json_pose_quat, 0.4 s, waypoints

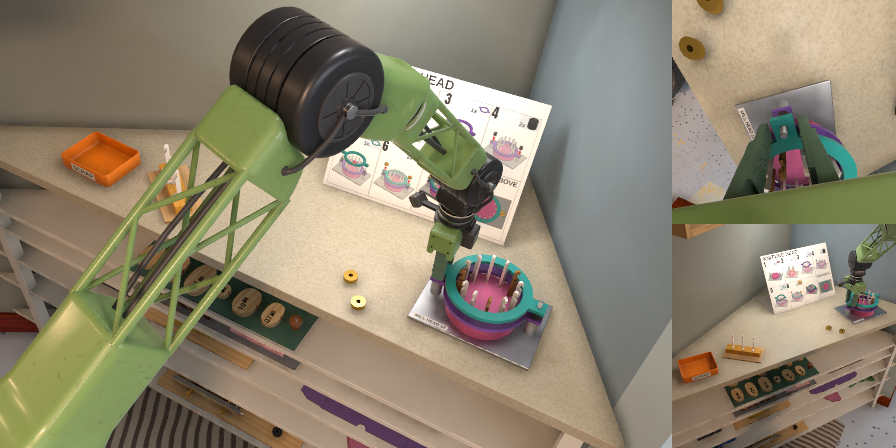R 938 -94 73, 0 0 -100, 98 22 0, 34. Camera 143 -464 1004, 56 45 -70, 66 -75 5
{"arm": {"position": [0.938, -0.094, 0.073], "rotation": [0.001, 0.625, 0.780, 0.002], "gripper": 0.034}}

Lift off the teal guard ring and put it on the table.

{"arm": {"gripper": 0.014}}
